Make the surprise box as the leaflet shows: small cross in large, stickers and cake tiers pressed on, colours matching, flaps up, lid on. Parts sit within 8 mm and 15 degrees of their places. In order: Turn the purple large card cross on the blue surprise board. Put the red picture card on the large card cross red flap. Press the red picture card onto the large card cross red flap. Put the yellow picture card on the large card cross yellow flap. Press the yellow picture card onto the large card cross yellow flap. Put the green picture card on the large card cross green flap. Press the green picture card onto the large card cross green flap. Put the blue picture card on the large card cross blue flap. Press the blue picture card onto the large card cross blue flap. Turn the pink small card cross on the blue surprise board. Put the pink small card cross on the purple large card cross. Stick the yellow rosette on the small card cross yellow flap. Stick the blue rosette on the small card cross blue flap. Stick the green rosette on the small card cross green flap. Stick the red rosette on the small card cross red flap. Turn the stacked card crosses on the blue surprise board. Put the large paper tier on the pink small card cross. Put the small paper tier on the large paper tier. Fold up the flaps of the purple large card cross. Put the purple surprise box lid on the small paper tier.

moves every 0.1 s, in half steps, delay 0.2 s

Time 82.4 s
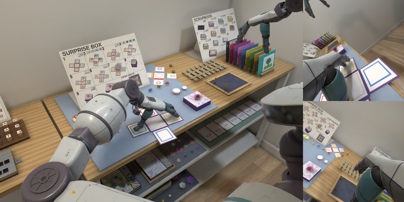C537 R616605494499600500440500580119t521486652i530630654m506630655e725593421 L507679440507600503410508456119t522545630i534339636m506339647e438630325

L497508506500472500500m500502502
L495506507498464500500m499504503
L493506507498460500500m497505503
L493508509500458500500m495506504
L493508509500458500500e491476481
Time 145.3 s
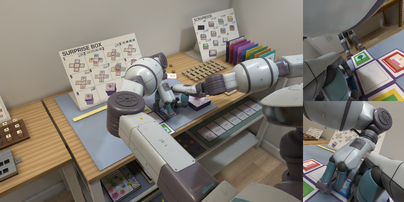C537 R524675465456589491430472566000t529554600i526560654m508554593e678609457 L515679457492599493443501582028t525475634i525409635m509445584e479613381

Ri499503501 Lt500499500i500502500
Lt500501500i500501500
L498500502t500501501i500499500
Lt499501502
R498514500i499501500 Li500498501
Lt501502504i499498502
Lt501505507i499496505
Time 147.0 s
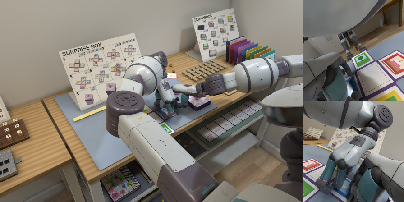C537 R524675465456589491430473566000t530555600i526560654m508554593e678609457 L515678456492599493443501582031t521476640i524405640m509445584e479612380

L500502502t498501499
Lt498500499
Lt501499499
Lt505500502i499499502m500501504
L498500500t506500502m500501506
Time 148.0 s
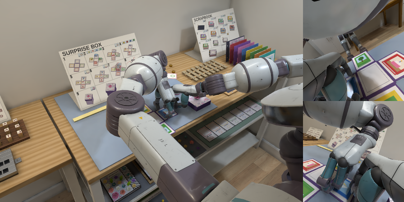C537 R524675465456589490430473566000t530554600i526560654m508554593e678609457 L514676456492599493443502582034t523480640i523404642m509446591e479611380

R503502504 L450454461504424497500e398480409
R514488512 L443466455503406495500e385482387
R529468522 L447468455503402495500m500500501e387484368
R547442532501498496500 L449466455505400495500e393480357
R554428539503496490500 L453466452506400497500e402480344
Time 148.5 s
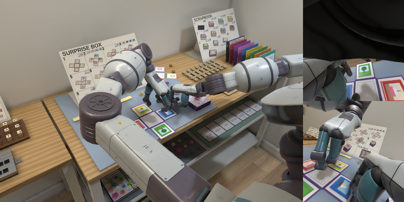C537 R524675466456589490430473566000t530554600i526560654m508554593e679608457 L505663449495600492413500549035t523480640i523404642m509446592e461604364

R542422539505490479500e520448483 L449468453508400497500e415472342
R523424533505484467500e492450497 L449470453506400499500e430466342
R510418529510476456500e465452509 L449470455506400499500e448454344
R508412527515472451500e448454515 L451470454506400499500e465442351
R507420521516472457500e446464516 L455470456506406501500
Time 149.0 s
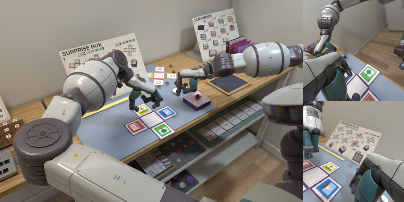C537 R535658475468594491424480561000t530554600i526560654m508554593e686597453 L493655438501600495406499466035t523480640i523404642m509446593e439596327

R506434515513478466500e453468513 L458470457506414503500
R503464510509488479500 L459472453505422503500e492470398
L454472446502428502500e487510405
L444476429502436502500e482544398
L438472414502444502500e489536389
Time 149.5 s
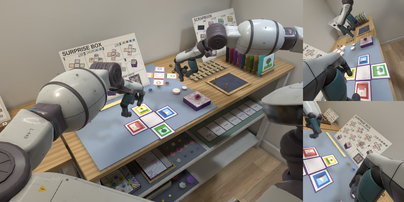C537 R538641480499600500410499544000t530554600i526560654m508554593e676589455 L481647427501600499458499409035t523480640i523404642m509446593e435582296

L436472402500456502500e494538388
R502498498 L438472400500466502500e500536387
L438478400498472502500e505542392
L438476400498474500500e509546394
L440478399498474500500e516540395
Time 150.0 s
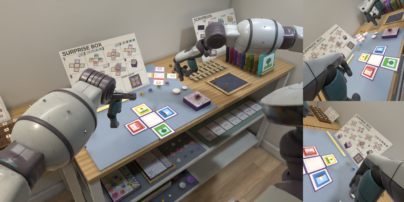C537 R538641480500600500410500544000t530554600i526560654m508554593e675589455 L466641405501600501502501400035t523480640i523404642m509446593e432592269

L438476400498474500500
L439476397498474500500
L437476398498474500500
L438476400498474500500
L440478403498476500500
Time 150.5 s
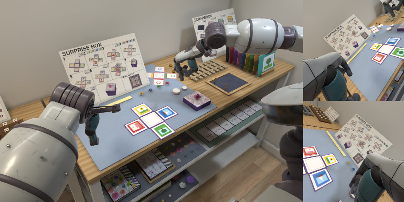C537 R538641480500600500410500544000t530554600i526560654m508554593e675589455 L451634380500600501525501403035t523480640i523404642m509446593e437602242

L450480418496480501500
L463486437496484501500
L479492467
hold
hold
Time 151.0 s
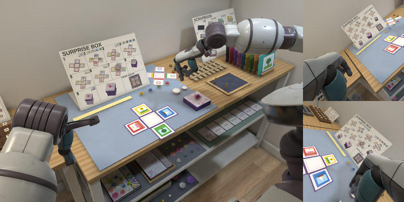C537 R538641480500600500410500544000t530554600i526560654m508554593e675589455 L438629358500600501544501410035t523480640i523404642m509446593e445609224

hold
hold
B501498500
B503493500
B506485499
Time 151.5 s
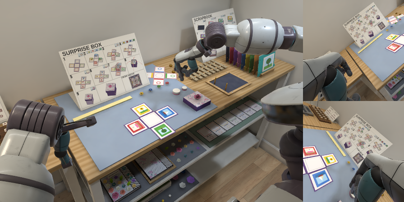C537 R538641480500600500410500544000t530554600i526560654m508554593e675589455 L437629356500600500545500411035t523480640i523404642m509446593e445610223

B509476499
B511470499
B512467499
B512467499
B511469499
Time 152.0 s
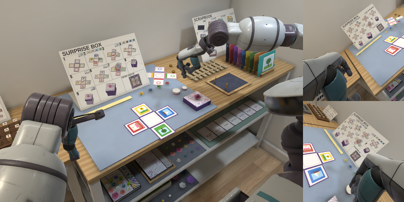C537 R543641488500600500410500544000t530554600i526560654m508554593e680589463 L441629364500600500544500410035t523480640i523404642m509446593e450610231

B510474499
B507482499
B504490499
hold
hold
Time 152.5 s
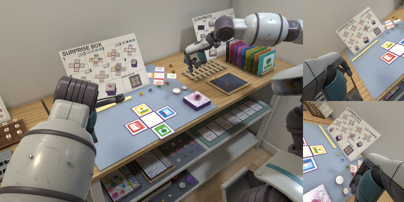C537 R553641502500600500410500544000t530554600i526560654m508554593e689589475 L451629378500600499544500410035t523480640i523404642m509446593e458610244

L497500496
hold
hold
hold
hold
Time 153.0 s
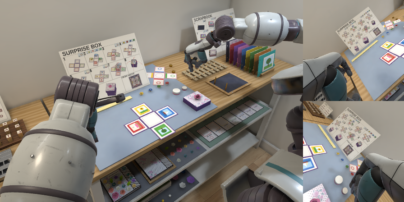C537 R553641501500600500410500544000t530554600i526560654m508554593e690589476 L450629378500600500544500410035t523480640i523404642m509446593e459610245

hold
Ri500501500
Rt498500512i498521504m500502506
Rt496483540i497551503m498520531
Rt495450551i497580489m497562546
Rt495415527i505583474m498593532
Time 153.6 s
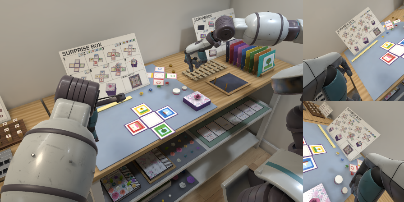C537 R553641502500600500410500544000t529554602i525563655m508554595e690589476 L451629378500600500544500410035t523480640i523404642m509446593e459610245

Rt498417493i507550475m499584506
Rt499449482i506523484m501548491
Rt498478485i503507493m500518493
Rt498487489m500506497
Rt499496495
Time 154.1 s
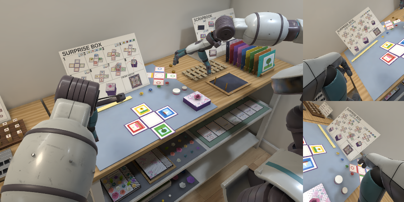C537 R553641502500600500410500544119t523468641i529656634m506654634e690589476 L451629378500600500544500410035t523480640i523404642m509446593e459610245

Ri504496505m500496506
Ri504496505m500497506
Ri503496505m500496505
Ri500496504m500496505
Ri500496504m500496505
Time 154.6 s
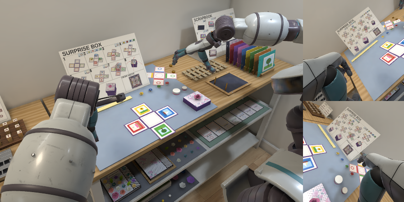C537 R553641502500600500410500544119t521455631i533657635m506657636e690589476 L451629378500600500544500410035t523480640i523404642m509446593e459610245

Ri500496504m500496505
Ri500496504m500496505
Rm500496505
Ri500500501m500496505
Ri500502499m500496504
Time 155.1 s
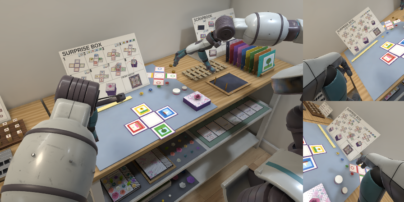C537 R553641502500600500410500544119t522455631i534651640m506652643e690589476 L451629378500600500544500410035t523480640i523404642m509446593e459610245

Ri500503499m500499503
Ri500503499m500501501
Rm500503500
Ri500503499m500504500
R488504516500496500500i500504498m500504500
R471512540500492502500i500504498m500504500
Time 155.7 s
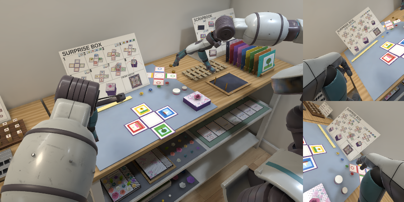C537 R553641502500600500410500544119t522456631i534654640m506649649e690589476 L451629378500600500544500410035t523480640i523404642m509446593e459610245

R453520569501486504500i500505497m500504499
R439524587503482506500m500505499e437512523
R434526594503480506500m500505499e429516524
R432526594503482506500m500504499e419524525
R430528593503484506500e414534524
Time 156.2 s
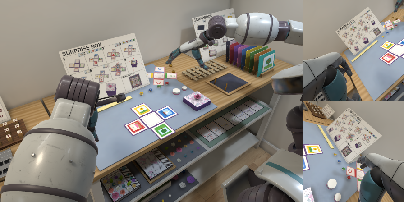C537 R544644514498600500407498536119t522456631i534661636m506656648e681591479 L451629379500600500544500410035t523480640i523404642m509446593e459610245

R428536591503486506500e406538521 Le500504502
R425546583503488506500e403538517
R419550574
R424562561502498502500
R432570550
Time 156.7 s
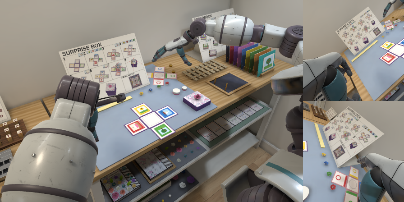C537 R526653536494600501403494522119t522456631i534661636m506660647e658599485 L451629379500600500544500410035t523480640i523404642m509446593e459610245

R454574535e437538501
R476568519
R495548507
R500520500
R500502500
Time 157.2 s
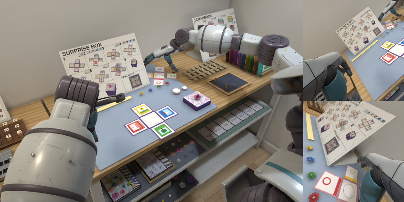C537 R512670548494600501403494521119t522456631i534661636m506660647e638609486 L450629379500600499544499410035t523480640i523404642m509446593e459610245

hold
hold
R500510498
R499520496
R499526494
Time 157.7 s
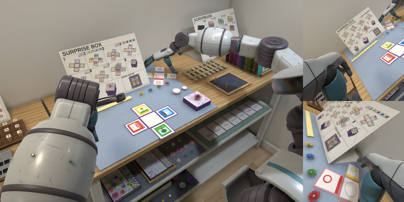C537 R512672548493600502403493522119t522456631i534661636m506660647e638611486 L451629378500600500544500410035t523480640i523404642m509446593e459610245

R499524494
R497522494
R497522496
R497514496
R500508500500502500500
